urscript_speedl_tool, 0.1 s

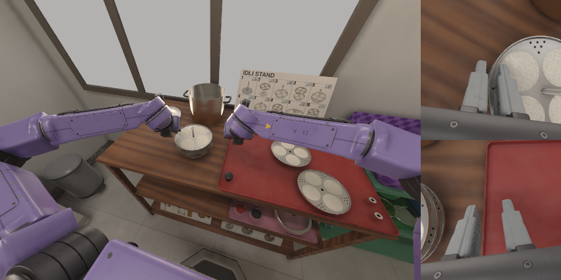R 99 395 415, 4 81 58, 100 1 -8, 30. L -159 393 452, -2 81 59, 100 0 3, 14. Base. Head 17 45. Camera 1286, 0 71 71, 100 0 0

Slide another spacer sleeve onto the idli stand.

speedl(in_tool([-0.069, 0.236, -0.026, -0.16, -0.09, 0.22]), a=5) # right
rq_move(175) # right
speedl(in_tool([0.005, -0.049, -0.027, 0.00, 0.00, 0.00]), a=5) # left
rq_move(218) # left
set_base([0.000, 0.000, 0.00])
set_head([0.00, 0.00])
